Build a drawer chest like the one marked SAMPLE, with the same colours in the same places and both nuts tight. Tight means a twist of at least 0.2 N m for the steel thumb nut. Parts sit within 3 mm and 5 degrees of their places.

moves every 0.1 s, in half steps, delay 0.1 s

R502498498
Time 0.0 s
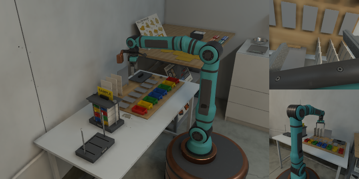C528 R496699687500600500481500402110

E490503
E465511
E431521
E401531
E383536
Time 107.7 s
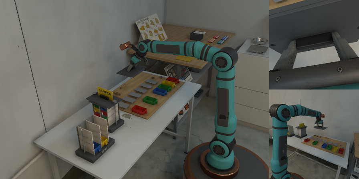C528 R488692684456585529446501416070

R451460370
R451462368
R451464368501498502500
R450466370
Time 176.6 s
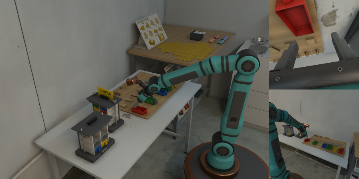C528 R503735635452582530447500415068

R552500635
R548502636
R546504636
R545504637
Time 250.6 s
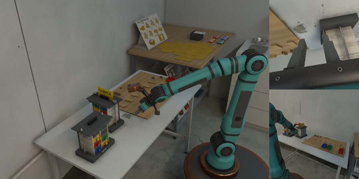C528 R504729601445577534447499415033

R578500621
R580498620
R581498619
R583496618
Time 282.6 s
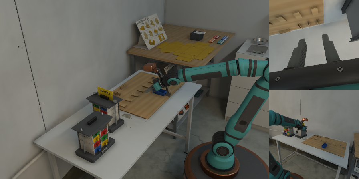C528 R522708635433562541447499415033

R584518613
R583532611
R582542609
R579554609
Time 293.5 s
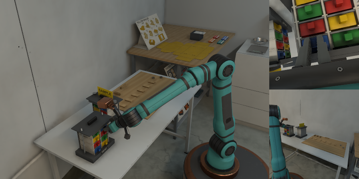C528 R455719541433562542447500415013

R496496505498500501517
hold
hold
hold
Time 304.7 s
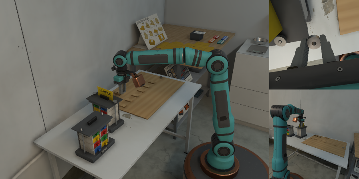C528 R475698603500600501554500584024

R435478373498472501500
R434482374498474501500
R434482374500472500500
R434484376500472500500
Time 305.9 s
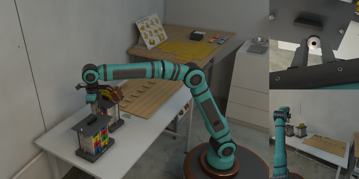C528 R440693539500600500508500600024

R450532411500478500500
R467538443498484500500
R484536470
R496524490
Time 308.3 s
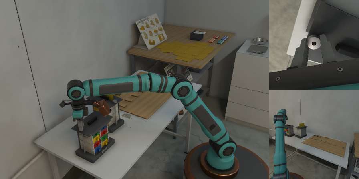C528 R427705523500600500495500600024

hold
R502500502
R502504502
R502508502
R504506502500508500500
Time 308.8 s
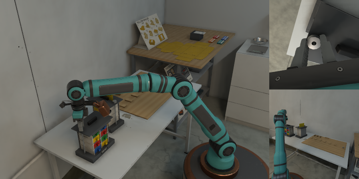C528 R427706524500600500495500600024

R504504502500546500500
R502500502500590500500
R502500502500624500500
R502500502500638500500
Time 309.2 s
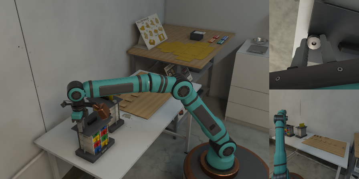C528 R427706523500600500526500596024

R503500501500640500500
R504500502500640500500
R503500503500640500500
R503500502500640500500
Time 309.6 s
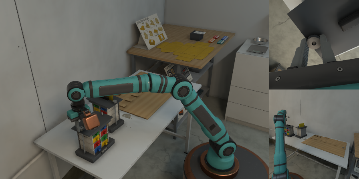C528 R427706523500600500589500545024

R503500503500642500500
R504500503500642500500
R504500504500640500500
R505500503500640500500
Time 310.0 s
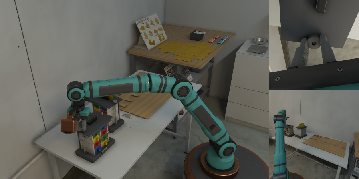C528 R426707523500600500593500464024

R506500504500640500500
R505500503500640500500
R506500502500640500500
R505500503500642500500
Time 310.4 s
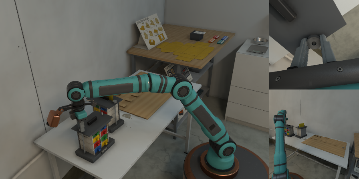C528 R426707523500600500536500407024

R506500502500642500500
R506500502500640500500
R506500501500640498500
R507500502499640498500
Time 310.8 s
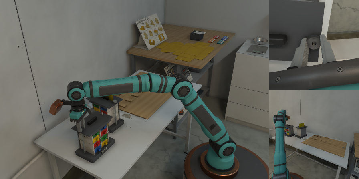C528 R426707524499600500454500411024

R506500501499640498500
R506500500499640499500
R504500500498640499500
R504500500498642499500
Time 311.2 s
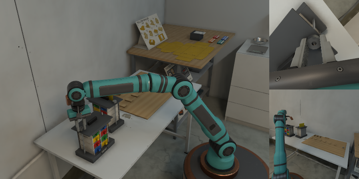C528 R427707524499600500403499474024

R504498501498642498500
R504498500498640498500
R504498501498640499500
R504498500499632498500
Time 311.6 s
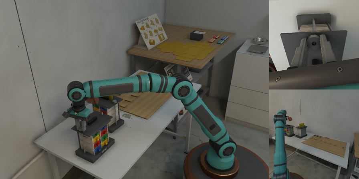C528 R427707524499600500416499555024

R503498500499594498500
hold
hold
hold
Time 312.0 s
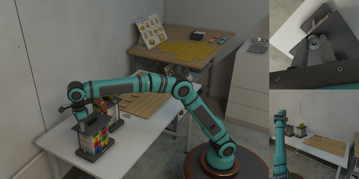C528 R427707524500600501454499589024

hold
R504498502498454499510
R504498502498408499509
R503498502500372500500
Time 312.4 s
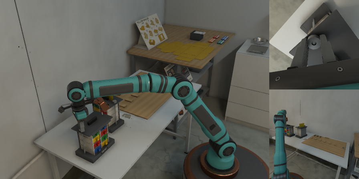C528 R427707524500600500443500582034

R502496501500362500500
R503496500500360500500
R503498501500360500500
R502498501501360502500
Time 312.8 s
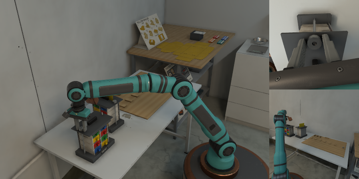C528 R427707523501600500401501515033

R504496502500362502500
R504496501500362502500
R502496501499362502500
R502496501499360502500
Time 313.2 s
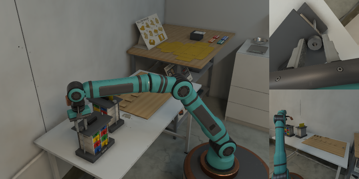C528 R427707523500600500423500437033

R501496501500360500500
R502496503500360500500
R503496501500360500500
R502496502498362500500
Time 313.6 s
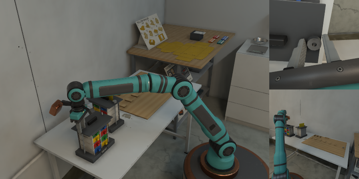C528 R427707523500600501496501400033

R504496502498362500500
R503498503498362499500
R503498504499360502500
R502496501499360502500
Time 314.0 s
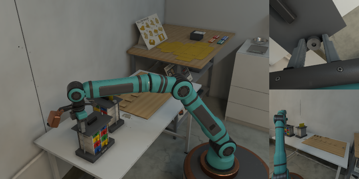C528 R427707524500600500571500430033

R501496502500360500500
R501496502500362500500
R502498501500362500500
R502496502500362500500
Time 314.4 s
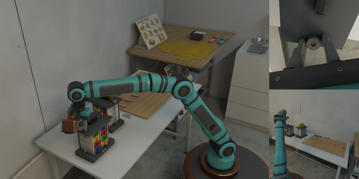C528 R427707524500600500600500506033

R502496500500360500500
R502498501501360498500
R502498501501360498500
R501496501501360499500
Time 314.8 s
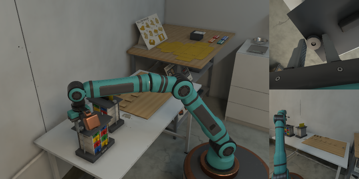C528 R427707523500600500562500578033

R503496501500368500500
R503498501500408500500
R504498501500452500500
R502498502
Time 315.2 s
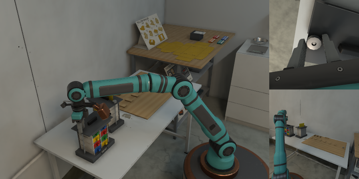C528 R427707523500600499497501600033

hold
hold
R502496502500502500483
hold
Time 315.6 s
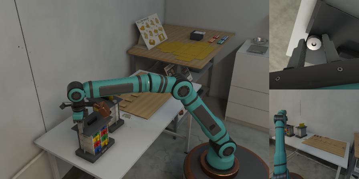C528 R427707523500600500494500600029

hold
hold
R504496502500508500500
R504496502500546500500
R504496502500590500500
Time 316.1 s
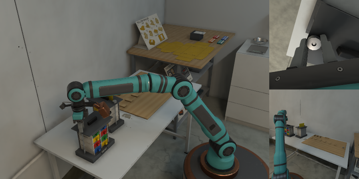C528 R427707523500600500498500600026

R504496502500624500500
R502496502500638500500
R503496503500640500500
R504496502500640500500
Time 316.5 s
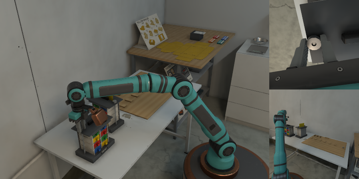C528 R427707523500600500563500578026

R503496503500640500500
R503496502500640500500
R503496503500642500500
R504496503500642500500
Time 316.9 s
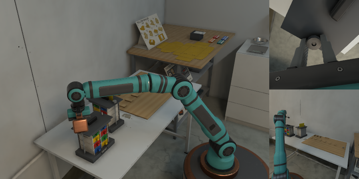C528 R427707523500600500600500505026

R504496504500640500500
R505496503500640500500
R505496502500640500500
R505496503500642500500
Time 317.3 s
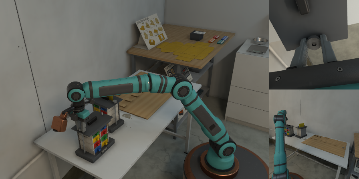C528 R426707523500600500571500429026

R506496502500640500500
R505496503500640500500
R506496502500640500500
R506496502500640500500
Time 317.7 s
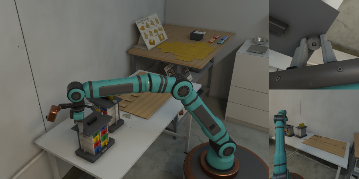C528 R426707523500600500495500400026

R506496501500642500500
R505496502499640498500
R506496501499640498500
R504494501499640499500
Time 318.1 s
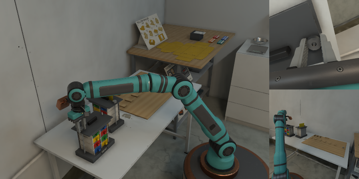C528 R426707524499600500422499437026

R504494500499642497500
R504494501499642497500
R504494501500640498500
R504494502500638500500
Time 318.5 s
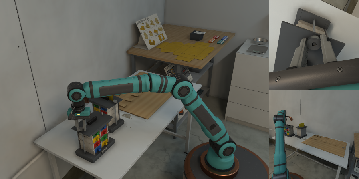C528 R427708524500600500401500517026

R504494501499638498500
R504494500497632499500
R504494502499594498500
hold
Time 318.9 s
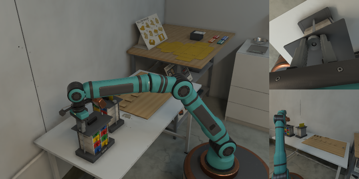C528 R427708524500600500444499583026

hold
hold
hold
R504494502500454500510
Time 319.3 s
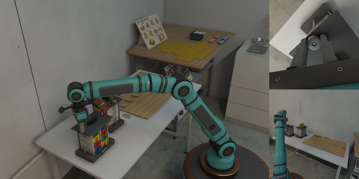C528 R427708523500600500455500589026

R504494502500406500507
R503496502500370500500
R502498501500362500500
R501498502500360500500
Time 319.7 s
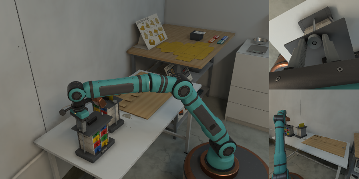C528 R427707524500600500416500554033

R503496501500360500500
R502498501500360500500
R502498500500362502500
R502496500500362502500
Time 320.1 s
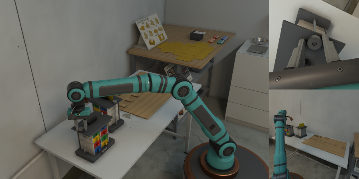C528 R427707524501600500404501473033

R504496501499362502500
R503496502499360502500
R503498503500360500500
R501496502500360500500
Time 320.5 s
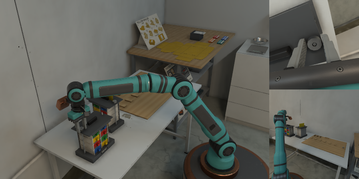C528 R427707523500600500455500411033

R503496501500362500500
R502496502498362500500
R504496502498362502500
R501496502498360501500
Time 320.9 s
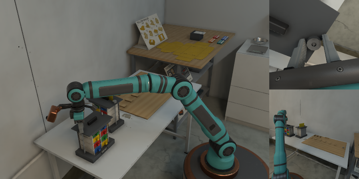C528 R427707523500600500536500407033

R502496501499360502500
R502498501500360500500
R501498502500360500500
R504496503500362500500
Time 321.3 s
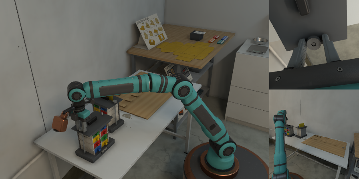C528 R427707523500600500594500465033

R502496501500362500500
R502496502500362500500
R502498500500360498500
R502498501501360498500
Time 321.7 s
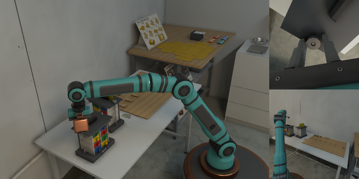C528 R427707523499600500589501546033

R502496501501360498500
R503496503500362500500
R504496502500368500500
R503498501500408500500
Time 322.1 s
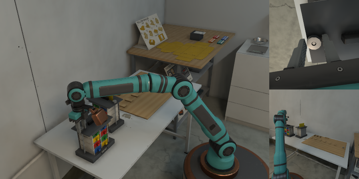C528 R427707523500600500525500597033

R502498502502452500500
hold
R502498502
hold
